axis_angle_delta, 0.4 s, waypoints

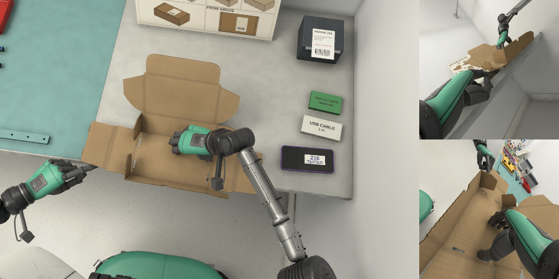R 469 -75 817, 9 0 -100, 12 99 1, 71, tips 16 4 124, 20 89 126, 4 89 125, -13 90 122, -27 91 109. L 377 221 777, 46 -49 -74, -51 53 -67, 0, tips 32 -78 95, 30 -109 122, 5 -40 64, -10 -37 59, -22 -38 54. Base. Camera 148 -140 1829, 34 2 -94, 14 -99 3

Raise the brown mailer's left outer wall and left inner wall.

right position: -0.2 -0.4 -1.2; rotation: -0.71 0.67 0.24 0.8; gripper: 5.5; thumb: 0.1 0.2 0.0; index: 0.1 -0.6 0.0; middle: 0.1 0.1 0.1; ring: 0.0 0.0 0.0; little: 0.0 0.1 -0.1
left position: -0.2 -2.1 5.5; rotation: 0.73 0.68 0.04 8.6; thumb: 0.0 -0.1 0.0; index: -0.1 -0.2 -0.1; middle: 0.0 0.0 0.0; ring: 0.0 0.0 0.0; little: 0.0 0.0 0.0
base: 0.0 0.0 0.0
